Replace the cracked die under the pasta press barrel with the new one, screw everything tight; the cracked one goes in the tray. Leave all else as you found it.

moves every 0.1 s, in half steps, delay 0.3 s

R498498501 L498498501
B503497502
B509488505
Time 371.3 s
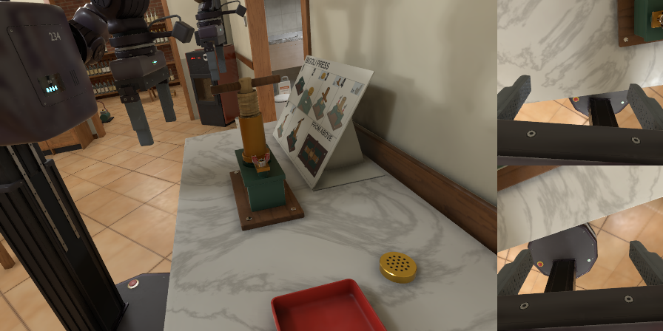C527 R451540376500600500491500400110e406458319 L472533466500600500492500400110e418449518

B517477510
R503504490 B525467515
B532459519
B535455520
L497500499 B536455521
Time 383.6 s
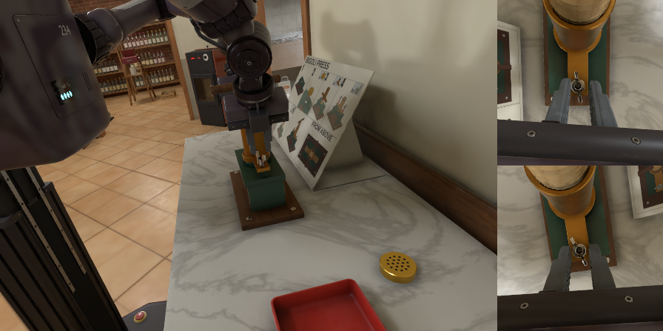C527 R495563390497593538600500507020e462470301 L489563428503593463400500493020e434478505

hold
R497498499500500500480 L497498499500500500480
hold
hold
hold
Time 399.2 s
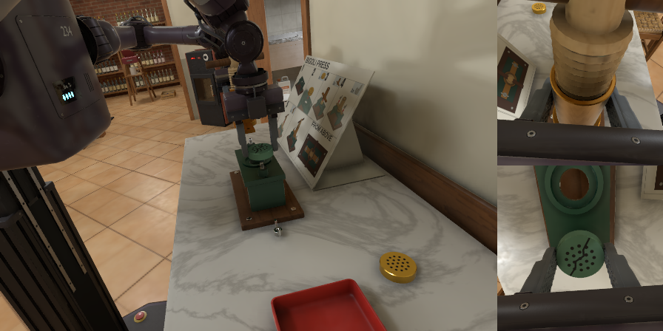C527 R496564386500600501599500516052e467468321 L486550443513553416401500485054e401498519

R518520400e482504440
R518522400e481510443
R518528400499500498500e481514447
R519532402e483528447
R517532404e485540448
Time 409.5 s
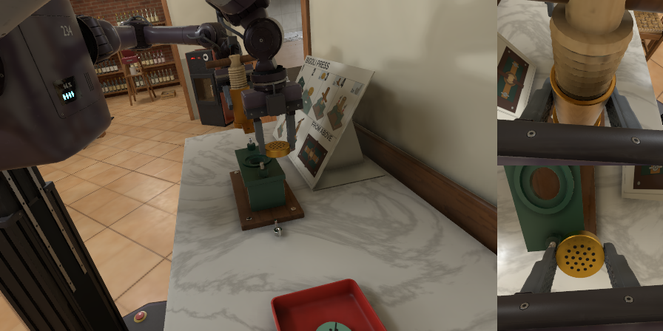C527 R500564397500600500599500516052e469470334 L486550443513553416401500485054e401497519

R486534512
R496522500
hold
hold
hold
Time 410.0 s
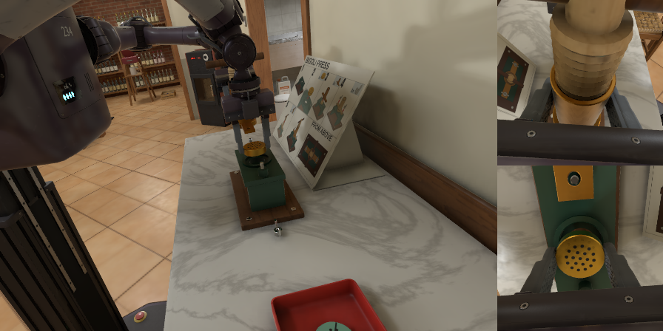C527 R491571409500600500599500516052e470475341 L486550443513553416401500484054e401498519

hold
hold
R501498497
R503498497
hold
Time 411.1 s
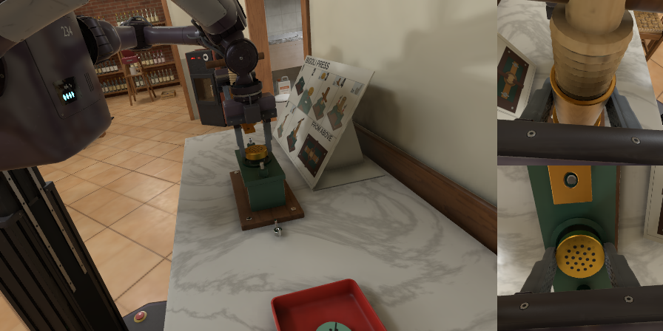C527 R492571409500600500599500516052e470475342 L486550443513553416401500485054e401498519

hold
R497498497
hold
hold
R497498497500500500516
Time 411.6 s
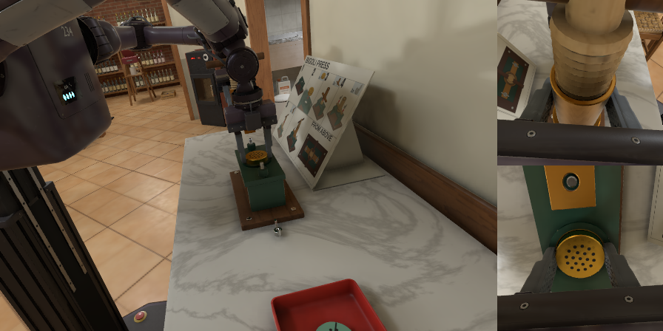C527 R491575409500600500599500516052e471477342 L486550443513553416401500484054e401498519

hold
hold
hold
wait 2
R499488496
R499468496
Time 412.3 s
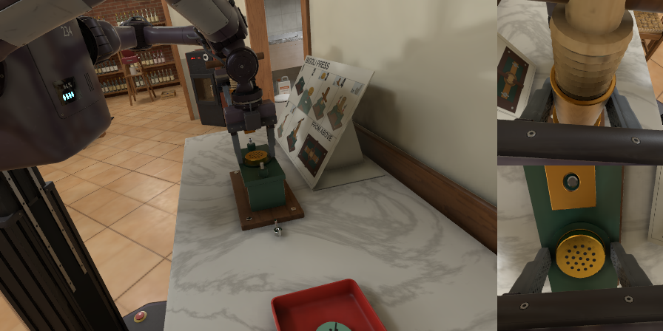C527 R491575409500600500599500516068e471477342 L486550443513553416401500484054e401498519

R500450483
R502442458
R507450432e492464443 L497494488
R512468411 L501494471
R514482402 L507494452
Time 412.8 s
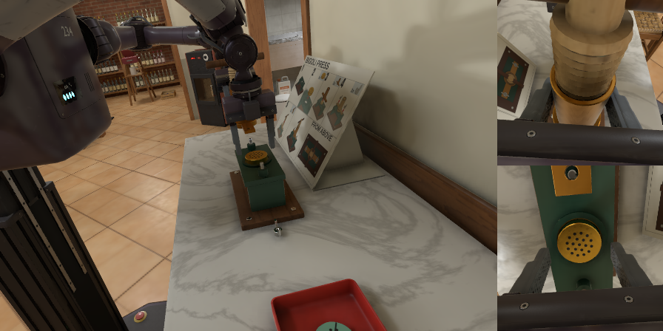C527 R492566405500600500599500516068e470472337 L486550443513553416401500485054e401498519

R514486402 L509494432
R513488415 L510492418e548486491
R507490437 L510492414
R501492461 L513492415
R500496483 L511494416
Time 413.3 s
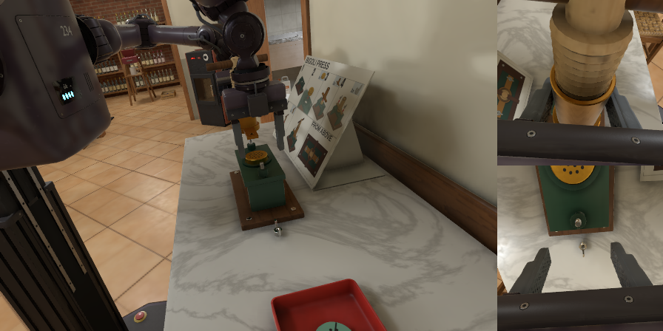C527 R496560381500600500599500516068e466468315 L489551428513553416401500485054e409496518

L509492427
L506492446
L502492469
L499490487
L497492497
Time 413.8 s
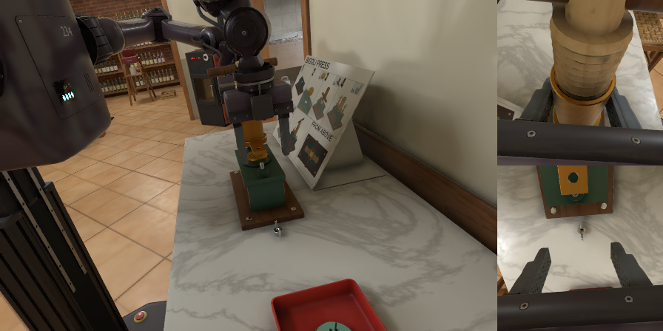C527 R497559376500600500599500516068e465467312 L492551407513553416401500485054e424494513

hold
hold
L498510501
L497524499
L497524499
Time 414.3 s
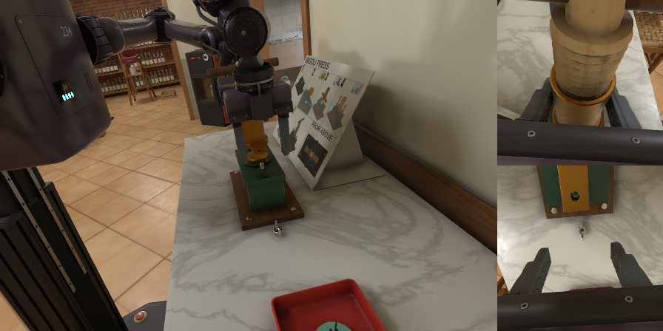C527 R497559376500600500599500516068e465467312 L492550406513553416401500484054e425494513

L497518499e510498494
L497516499
L497514499
hold
hold
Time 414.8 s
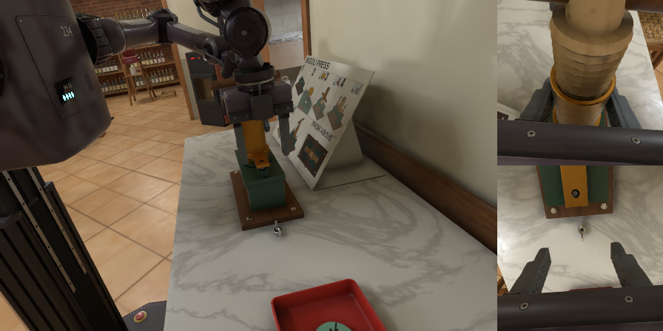C527 R497559376500600500599500516068e465467312 L492558406513553416401500485054e427495512

L497500499500500500520
hold
hold
hold
hold
hold
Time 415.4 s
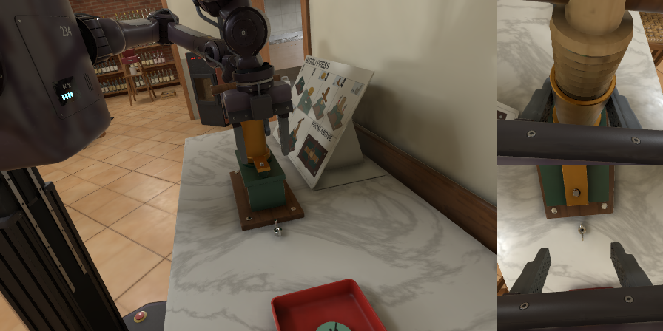C527 R497559376500600500599500516068e465467312 L492559406513553416401500485054e428496512

R499500496502500499460 L496498501
R499506492504500500460 L493488516
R498516486509500501460 L490476534502500499500
R501530480516500502500e495520461 L488468561509500501500
R501540476520500503500e492530449 L484470584519500503460
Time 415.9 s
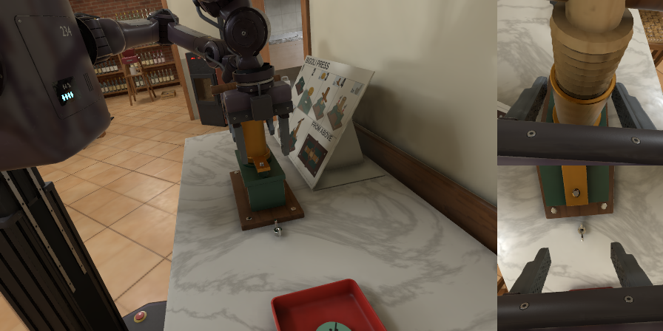C527 R497560376500600501599500516068e465468310 L492559407513553416401500485074e426496512

R501550476523500504462 L481488596527500504460
R502556478526500505500 L479512603533500506460
R503560481526500505500 L481534603537500507500
R502562488525500503500 L483552596540502508460
R500558494522500502500 L487576574538500508500
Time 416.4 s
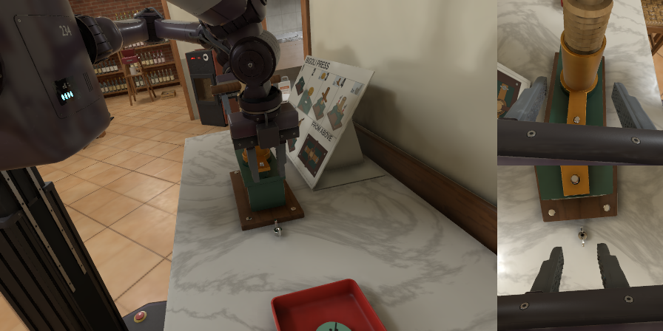C527 R498571370497598518599500516028e462478296 L489554428513566426401501484070e412493517

R499552496518500501500 L490596549537500507500e537492491
R499540498e501524497 L490606530537500507500e557490486
R497528499e506510504 L495600515533500506500
R497514499 L496580506519500503500
R497504499 L496554501
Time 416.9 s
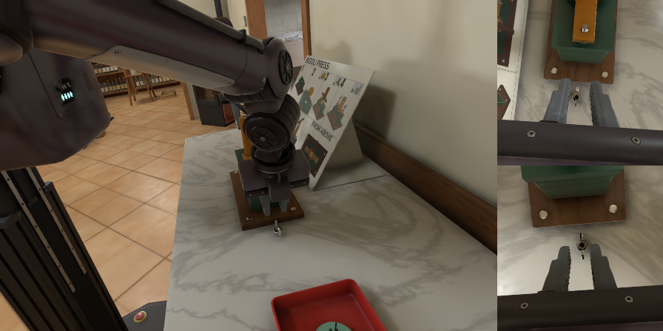C527 R498587368494593537599500516022e461489289 L485574448508588452401500484022e417492516

L496526501
L496506500
hold
hold
R499512498 L499510498
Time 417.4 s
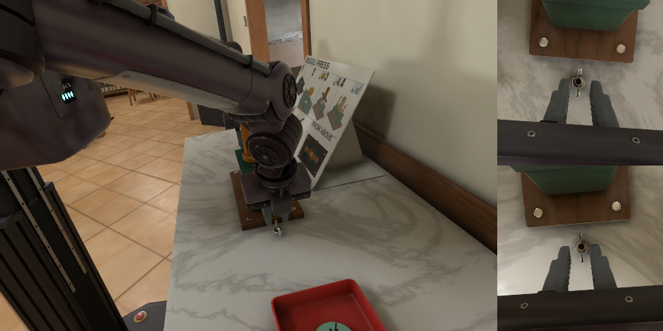C527 R498590368494593537599500516022e461490289 L485590450506593463401500485022e423494513

R497522499 L499522498
R497526499 L497528499
R500524500 L497524499
R499514498 L497514499
hold
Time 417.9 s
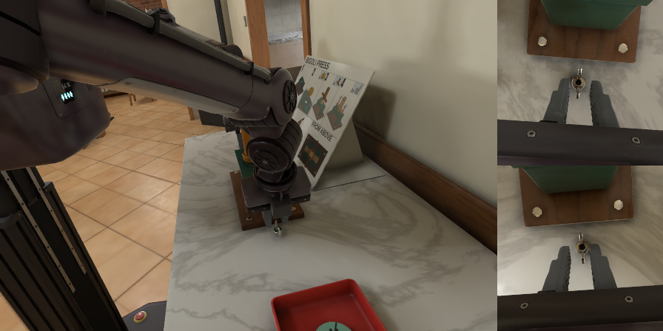C527 R498593368494593537599500516022e462492290 L485593450506593463401500484022e425495513

R497498499
R497498499502500499478 L497498499500500500478
hold
hold
hold
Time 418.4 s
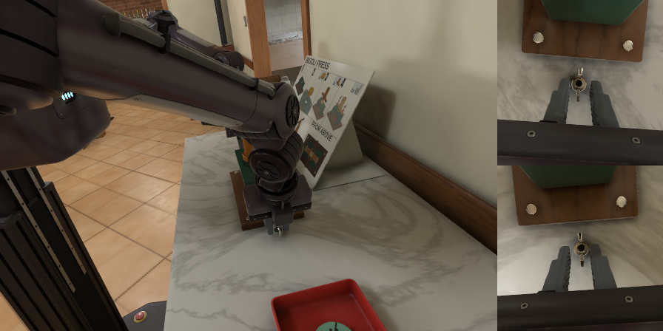C527 R498596368494593537599500516022e462493290 L485596450506593463401500484022e426496513

hold
hold
hold
hold
hold
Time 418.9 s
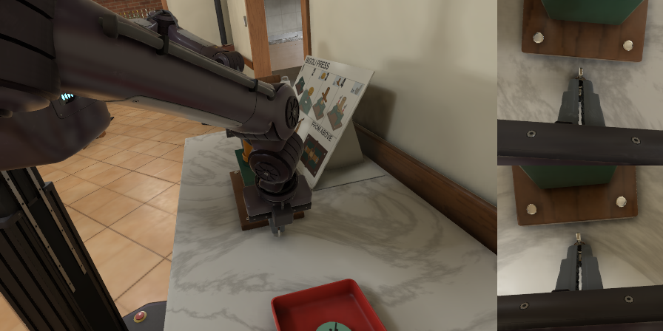C527 R498596368494593537599499516003e462493290 L485596450506593463401500484003e426496513

hold
R498500501
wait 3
R497478499 L499476498
R497454499 L500452500
R497426499500492500500e493458499 L498426501502492499500
R496406500500484500500 L497406499500484500500e474476506
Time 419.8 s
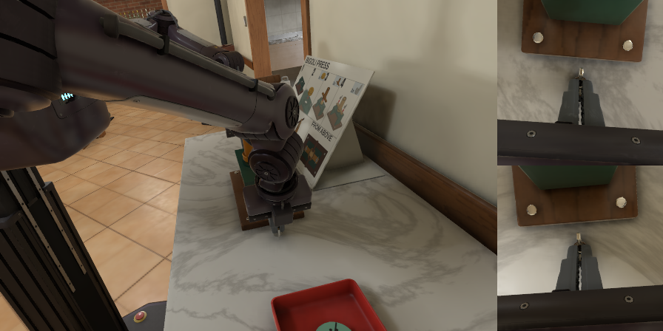C527 R498596368494593537599500516003e461493289 L485596450506593463401500484003e425495513

R496396501498480501500 L499398496500480500500
R494398507498476501500 L502398488500478500500
R492410529501476502500 L504408468501476502500
R491424553501476502500 L507424443501476502500
R490456575500476500500 L509456421500476500500
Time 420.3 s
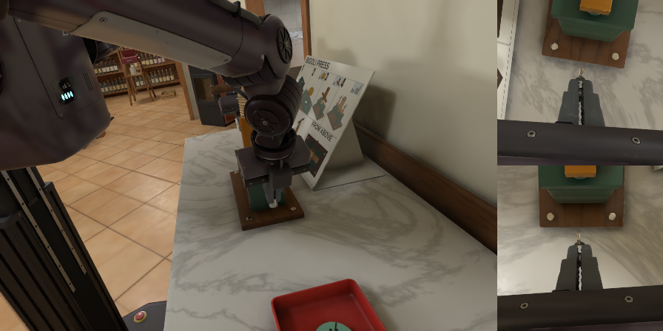C527 R498572369490593536596499528003e459479289 L485572450511593464404501472003e417491516

R488486587500478500500 L512486411500478500500
R488510567500486500500 L507510432498488501500e555482471
R493522537 L501520461
R494516513 L499514481
hold
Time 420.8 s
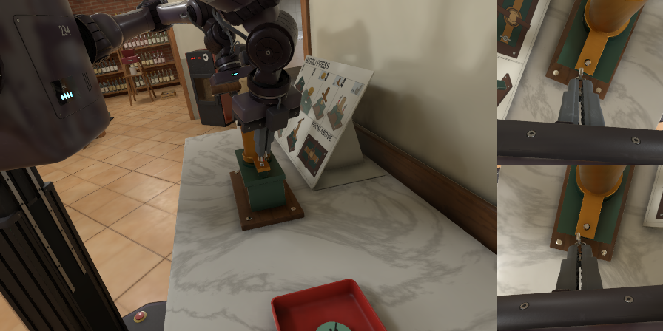C527 R495560387482593533588500548003e466474305 L488560431518593468412500452003e429484510

hold
hold
R499506498 L498506501
R500510496e502500506 L496510501
R499512496 L496510501
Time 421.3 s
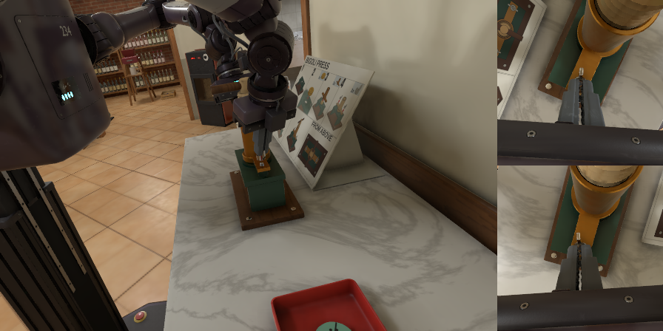C527 R495562390482593533587500549003e466476306 L488562428518593467412500452003e431485509

R497508497500502500500 L497508499502502499500
R497504499500516500500 L499504498502514499500
R499502496500530500500 L498500501500528500500
R499502496500536500500 L500500500500536500500
R499502496500536500500 L500500500502536499500
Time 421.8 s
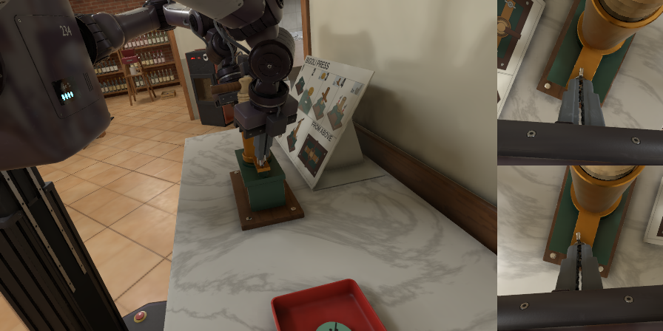C527 R495565390482593533588500547003e467477305 L488565429517593467411500454003e431485509

R497502497500536500500 L500500500500536500500
R497502497500534500500 L500500500500534500500
R499498496500522500500 L500496500502520499500
R499494496 L498492501
R499492498
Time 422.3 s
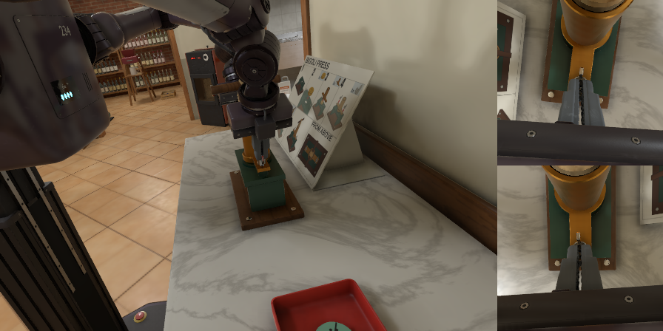C527 R495565390495593537599500515003e465480299 L488565429505593463401500486003e434485507

L498490501
hold
hold
R499492496501500497511 L498490501500500500511
hold
R499492496500500500500
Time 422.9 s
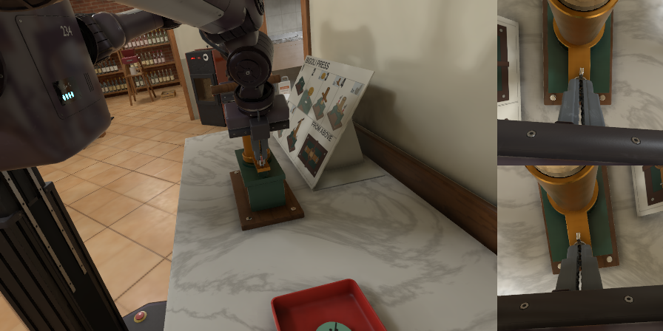C527 R494565390496593537600500509003e464481298 L488565429503593463400500492003e434484507

hold
hold
hold
R500494500e500492506 L499492498
R500480500 L501478497
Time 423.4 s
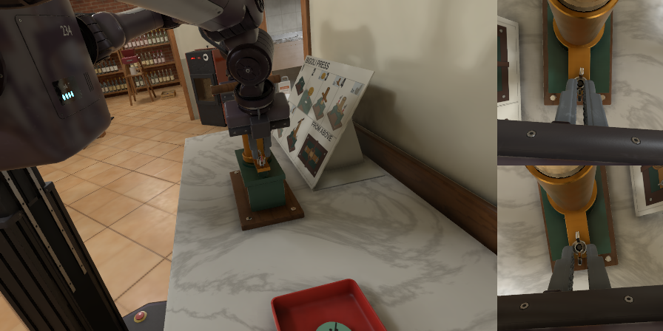C527 R495564389496593538600500509014e464480298 L489564429503593462400500492013e434484507

R483474500500496500486 L514476497502496499486e511482489
R453486502500488500500 L539488495502488499500
R450506505500488500500 L543506489500488500500
R474526510 L524524484
R496530517500498500500 L503530481499498498500
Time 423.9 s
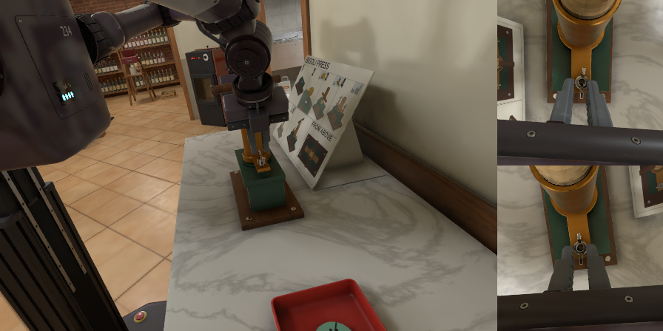C527 R492560390495593537599500512014e463478297 L491560429504593463401500489014e436482505

R506522519 L493522481
R515510522 L478510479
R525504524 L466502475
R536500515 L458500480
R548498500 L450498494
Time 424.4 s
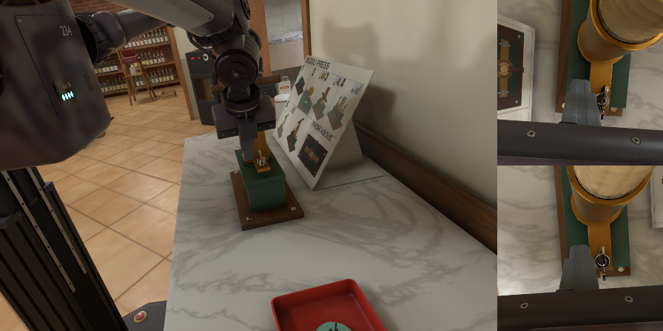C527 R489566394494593537599500516000e466481302 L495566424506593463401500485000e440484503

R546498481e500492506 L450500516
R532498461e494496485 L464500538
R509498449e487500468 L485500547
R483500447e481498458 L512500547
R463500461 L535498533
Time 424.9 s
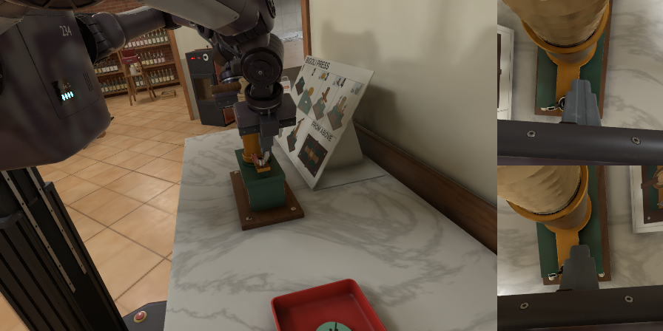C527 R499566394493593537599500516000e467480304 L484566424506593463401501485000e433486508

R450500483 L548498513e530486479
R449500508 L549498489
R459500532 L538498465
R478500546 L515500451
R502498553 L492498447
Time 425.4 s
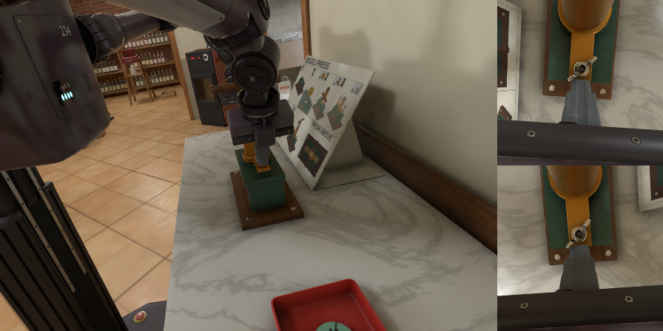C527 R492567386494593537599500516000e463480295 L491566433506593463401500485000e434485507

R525498541 L468498459
R543498521 L452498476
R550498497e506494521 L446500500
R544498471e498492501 L452500526
R524498453 L470500544
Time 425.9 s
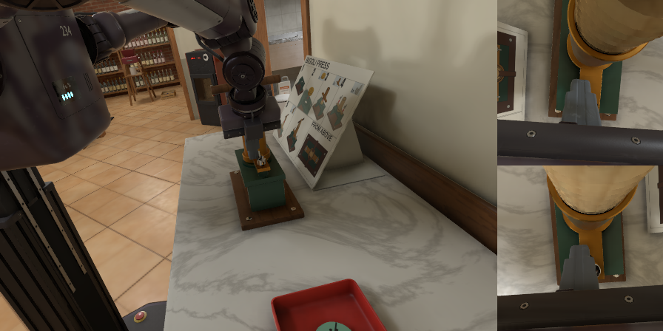C527 R493567397494593537599500516000e468481305 L491566422506593463401500485000e439484504

R499500444 L495500552
R474500452 L521498541
R455500469 L543498526e515490490
R449500492 L549500504
R451500518 L547498479
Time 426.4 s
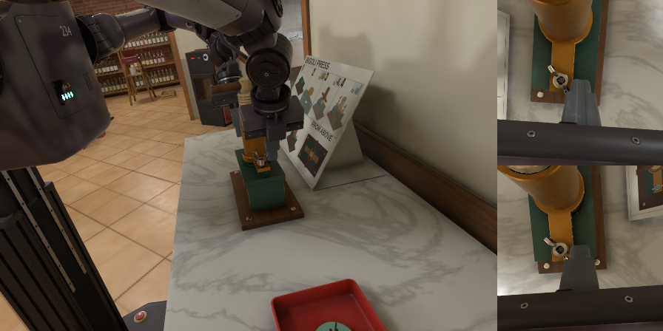C527 R499567388494593537599500516000e464480298 L484567431506593463401500485000e429487510

R466500539 L531498459
R489500552 L508500449
R513498549 L482500451
R533498534e518496544 L457500463
R546498512 L449498486
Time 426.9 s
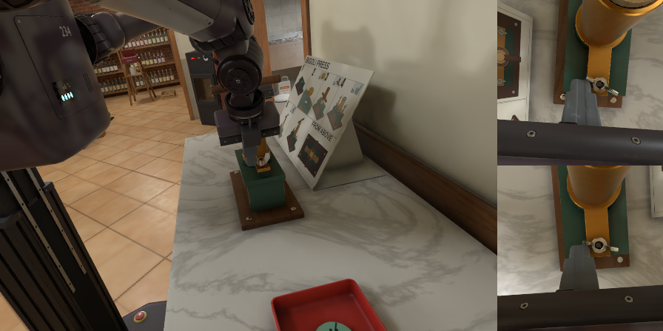C527 R489567391494593537599500516000e466481300 L495567427506593463401500485000e439484503

R549498487 L446498511
R535500464 L459500532
R516500448 L480500547
R491500445 L505500550
R466498458 L530498537e499494498
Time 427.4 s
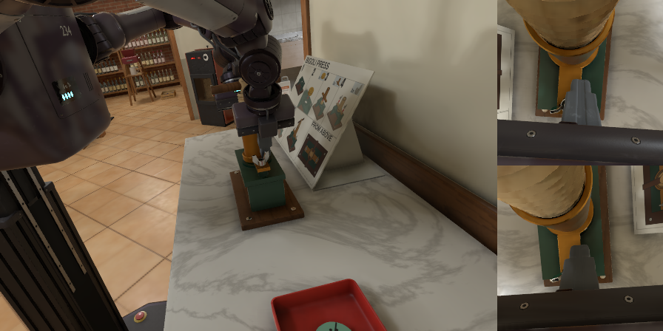C527 R499567395494593537599500516000e468480305 L484567424506593463401501485000e433486508

R452500478 L546498518
R447500502 L552498494
R454500525e504496511 L542500470
R473500545 L522498452
R499498550 L497498450
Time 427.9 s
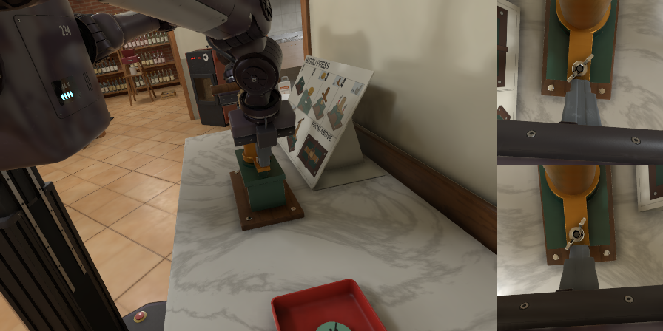C527 R493567386494593537599500516000e463481295 L490567433506593463401500485000e434485507

R522498545 L471500456
R539498527 L455500473
R549498504 L447498496
R545498478 L451498518e468500522
R530500456 L466500539
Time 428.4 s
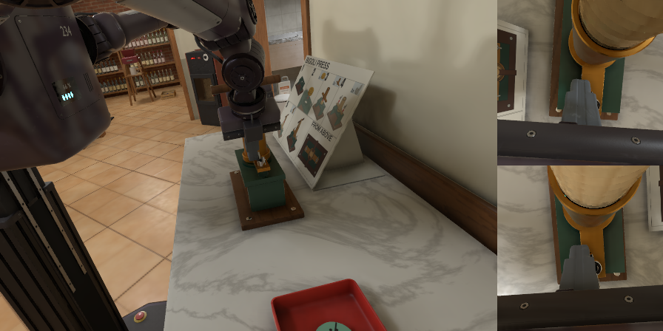C527 R492568397494593537599500516000e468481305 L491567422506593463401500485000e439485504

R507500448 L490500549
R479500448 L515500548
R460500464e480496461 L536498531
R449500486e487494477 L549500508
R449500508 L547498489
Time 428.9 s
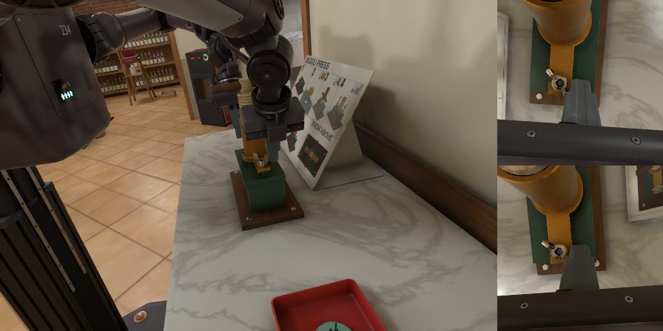C527 R499567389494593537599500516000e465481299 L484567430506593463401500485000e429487510

R464498528 L536498471
R477498529 L518500469
R491498515 L506498483
hold
hold
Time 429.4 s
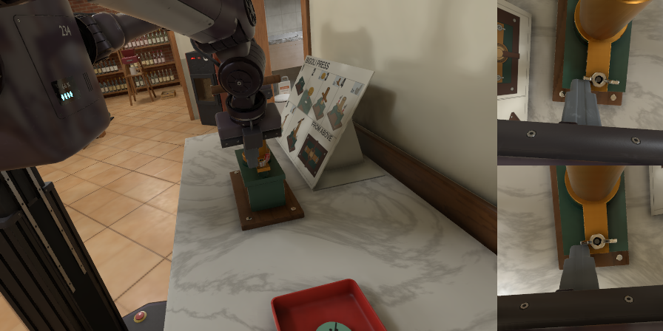C527 R489568389494593537599500516000e464480298 L495567429505593463401500485000e438485505

hold
R500500515 L498500484
R501500530 L496500469
R506498526 L489500472
R511498517 L484500481e508494493
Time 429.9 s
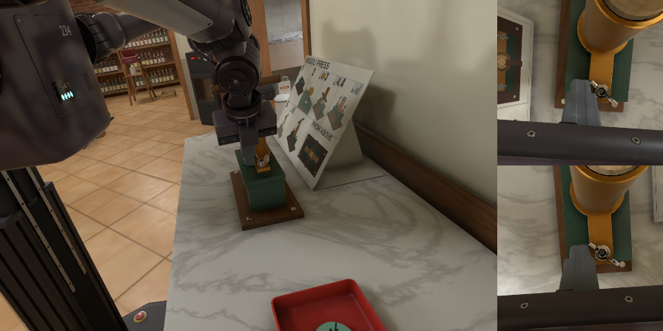C527 R488568391494593537599500516000e465480299 L495567428506593463401500485000e439485504

R515498511 L480498487
R516498507 L478498489
R513498506
L487498494
hold
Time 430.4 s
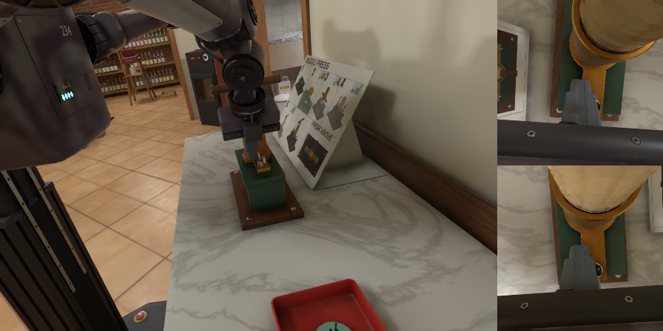C527 R490568396493593536599501516000e467481304 L493567423507593463401501484000e440485503

hold
hold
R498488501 L499490496
R490476497 L507478501
R494452485 L503452512
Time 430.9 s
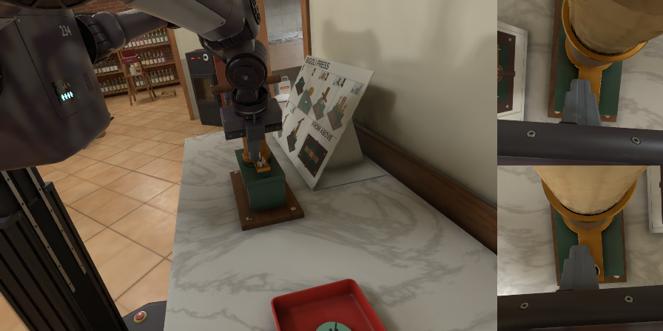C527 R491568396492593536599502516000e467481304 L492567422507593463401502484000e440485503

R502438467501500497540e478468472 L490438528501500502540
R514440449502500499540 L480440547500500500540
R522452431500500500540 L475450566500500500540
R525458427500500500540 L473456571501500502540
R522460433500500500540 L475460566501500502540
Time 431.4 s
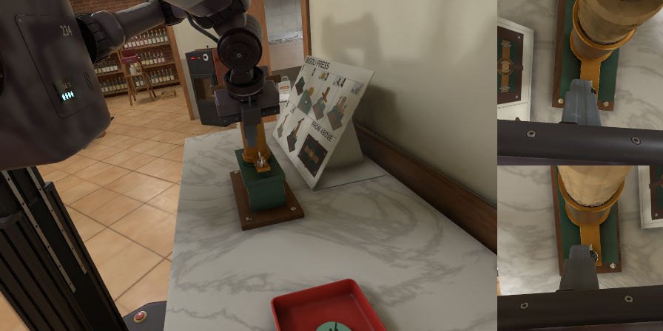C527 R491556390494593538599500516000e462475297 L492556429506593463401501485000e434482506

R517468446498500501540 L480470551500500500540
R512478461498500501540 L484478535500500500540
R507488480500500500540 L490488519501500502540
R501496493500500500540 L496496506503500501540
R497500499500500500530 L499500498502500499535
